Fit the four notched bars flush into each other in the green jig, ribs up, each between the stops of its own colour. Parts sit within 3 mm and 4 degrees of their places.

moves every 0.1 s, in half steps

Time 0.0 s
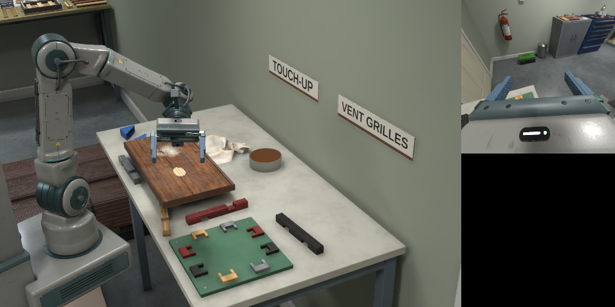C527 R458666574506535407401489490110e384602598

hold
B495500500
B482500500
B466500500
B454500500
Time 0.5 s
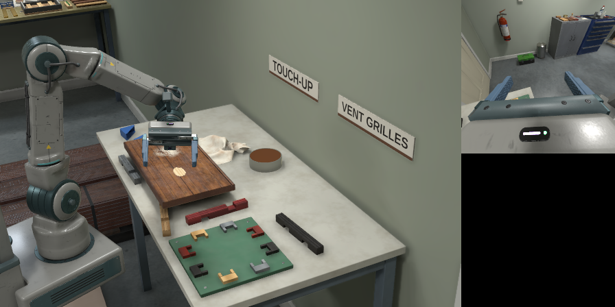C527 R453666570506535406401489490110e379602593

B451500500
B456500500
B468500500
B484500500
hold
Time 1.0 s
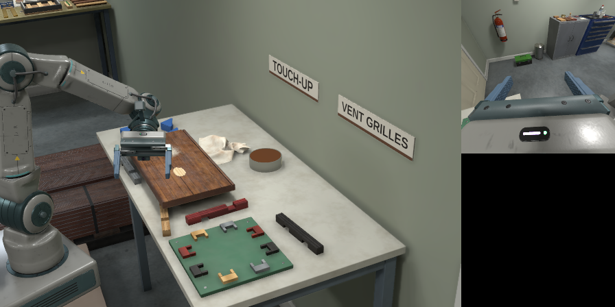C527 R438666555506535407401489490110e364602579

hold
hold
hold
hold
hold
R500504507504502495500
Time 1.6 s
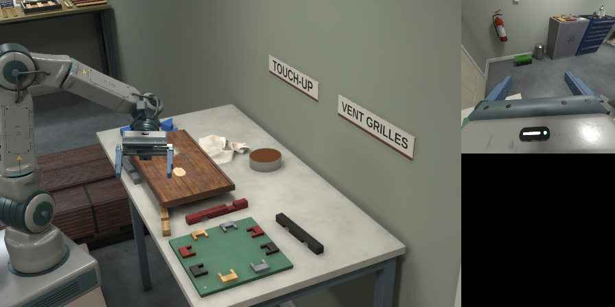C527 R439666556506535407401489490110e365602580

R500510514508506487500
R501518523513510480500
R500522529517512475500
R499522532520516473500
R499522532520518473500
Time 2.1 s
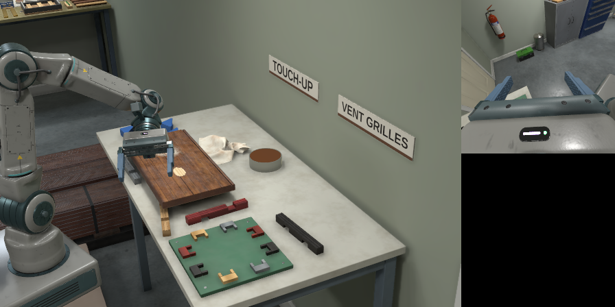C527 R438671562505546411400509499110e365603581

R499524532520518473500
R500526533520518473500
R499524532520520475500
R499524532520522475500
R499524532520522475500
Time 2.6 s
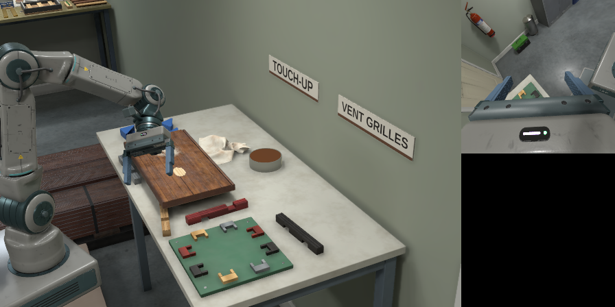C527 R438677571503561421407531521110e365603582

R499524532520522475500
R499524532521524477500
R501524531519524478460
R500522529519526478460
R498522530519526478460
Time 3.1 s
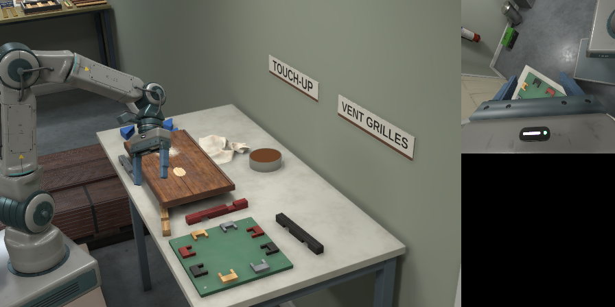C527 R438684579501574433423544547073e366603583

R498524530519526481484
R500524529520528483500
R500522529520528483500
R499522527520528483500
R499522527518530484500
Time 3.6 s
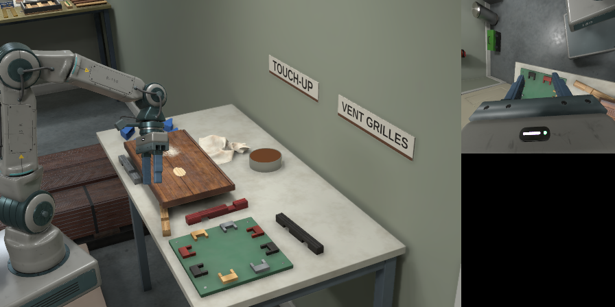C527 R438689586500584446444545569057e366603583

R500522529519532485500
R500522529519530485500
R499522527518530488500
R499522527518532488500
R500522526518532488500
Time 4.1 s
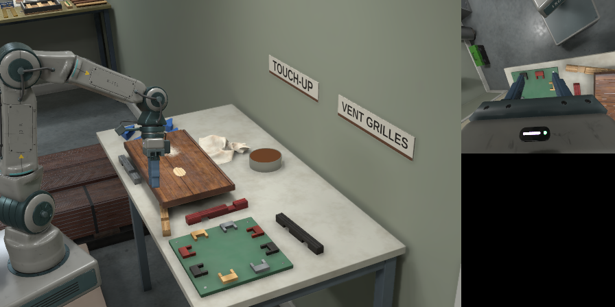C527 R437696594498592461472537589057e366603583

R499522524518532491500
R499520524519534492500
R500520526517534494500
R499520524517534494500
R499522524518534495500
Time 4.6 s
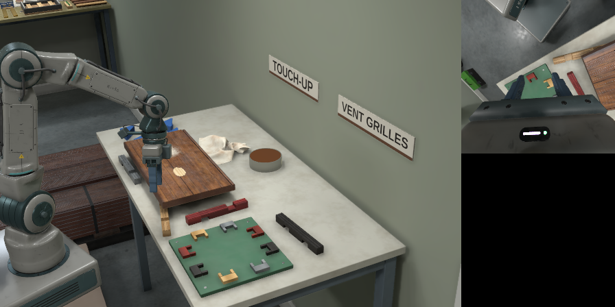C527 R437702601496598480508521598057e367603584

R499522524518534495500
R499520524517534496500
R499518524518534498500
R500520522517534501500
R500520522517534501500
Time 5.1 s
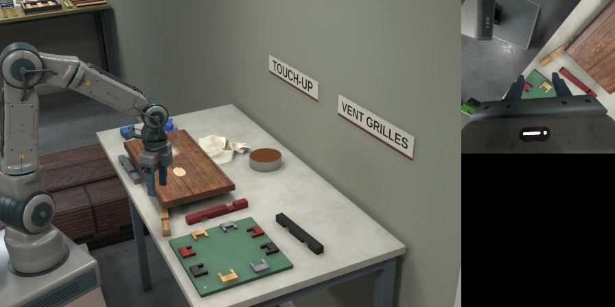C527 R437708608494600497539505592057e368603585

R501520523517534501500
R500518522517534504500
R499518520518534505500
R499520520518534505500
R499518520516534506500
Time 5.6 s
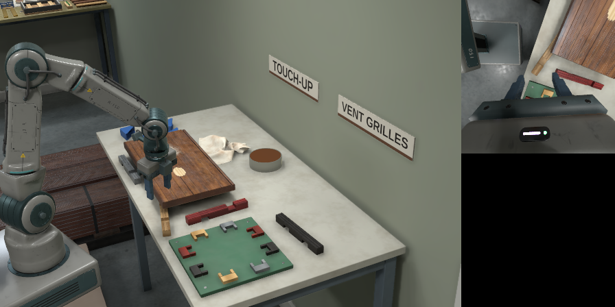C527 R437713613493599515566493575057e371604586

R500518519517534508500
R500518519518534510500
R500518519516534511500
R500518519515532512500
R500518519515532512500
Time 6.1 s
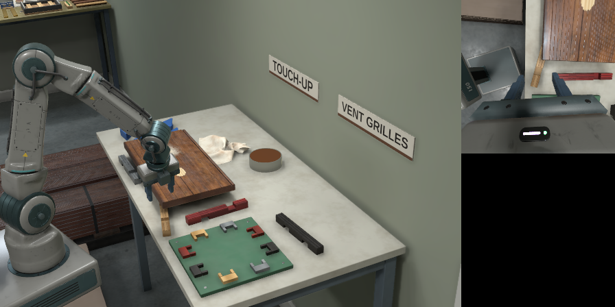C527 R436718619492594532587491549057e375605589

R499518517518532512500
R498518516517532515500e521508517
R500516514514528515500e522510519
R501512513512524511500e519508514
R501508509511518510500
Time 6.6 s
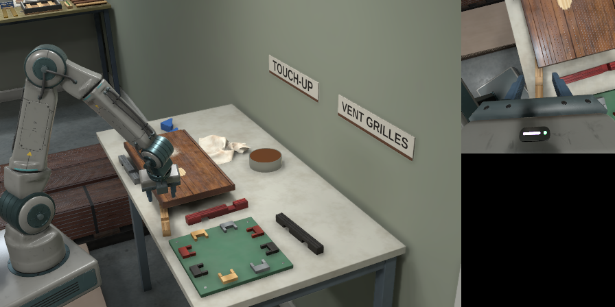C527 R436723623491588547597497523057e380607593

R500506504507512507500
R499504503
R498502501501502502500
hold
R500500500
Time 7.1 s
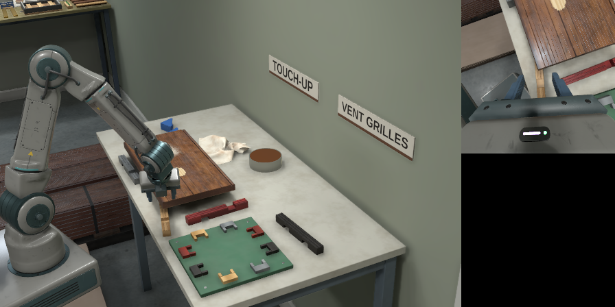C527 R436724623491586551599500517057e382608594

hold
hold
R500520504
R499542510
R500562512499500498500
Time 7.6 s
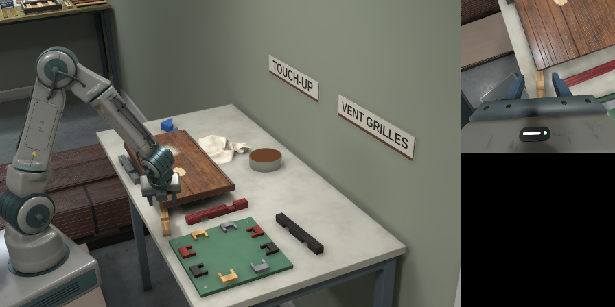C527 R436730625491586551598500517057e385610597

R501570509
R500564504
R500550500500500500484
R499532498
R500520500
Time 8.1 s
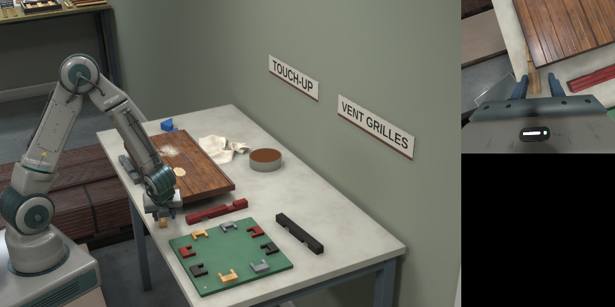C527 R436743626491586550598500518041e396617604

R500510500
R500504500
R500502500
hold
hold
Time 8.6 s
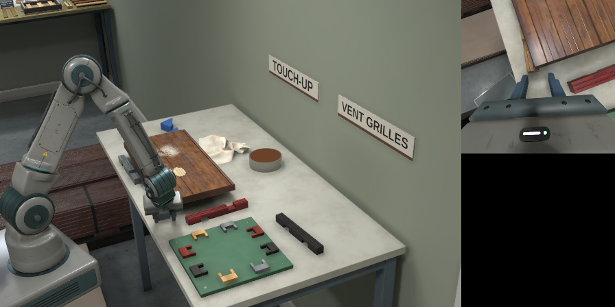C527 R436744626491586550598500517041e397618605

hold
R498498501508498502506
R496498500516494502500
R493498504522492505500
R491498508528490506500
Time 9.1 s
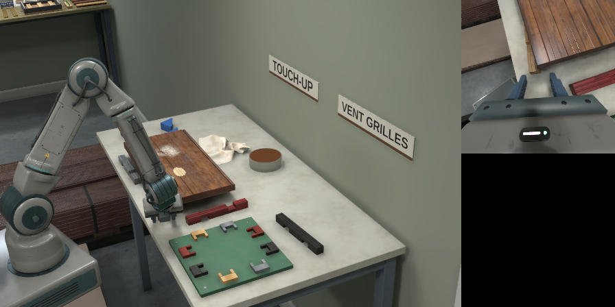C527 R435744627487579560598500522047e401619604

R492500513528490506500
R491500515528492506500
R493500519519494504500
R495500518
hold
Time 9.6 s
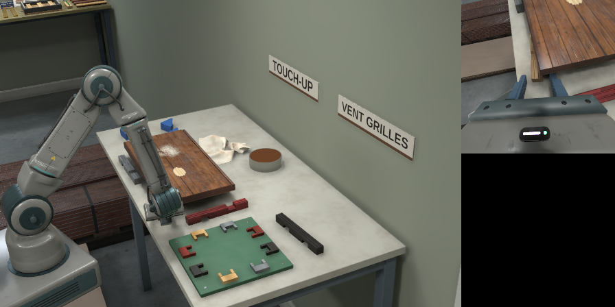C527 R433744631480567571596499527047e410625603

R498498504
R501500502
hold
R498500501
hold
hold
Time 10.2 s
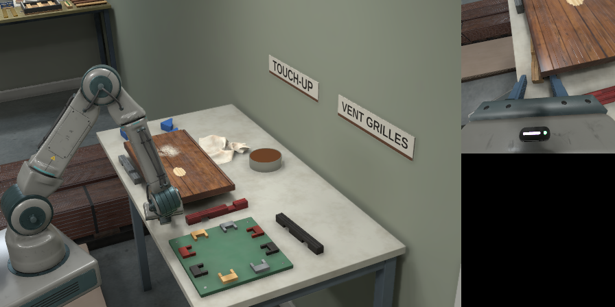C527 R433744631480567571596499527047e409624603

hold
R500500500500500500465
hold
hold
hold
R502500492500498500490
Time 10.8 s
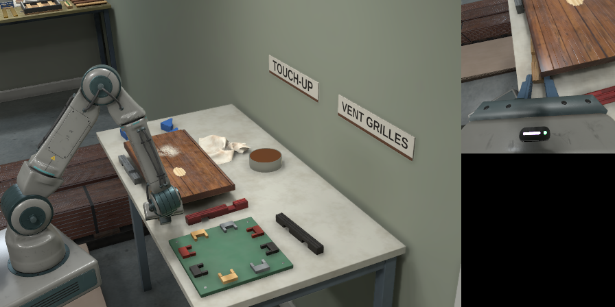C527 R433744631480567571596499527023e409624603

R505498478500496500490
R511498457500492500500
R512498437500490500500
R513498425501488502500
R515500421503488501500
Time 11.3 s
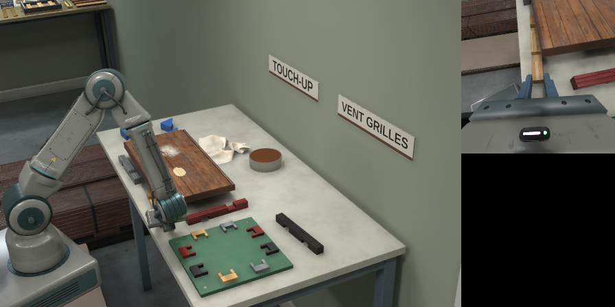C527 R435744618475567569594500535023e414626598

R516502430502490499500
R514502448500492500500e520516487
R510502467500494500500
R506502484500496500500
R505502492500498500520
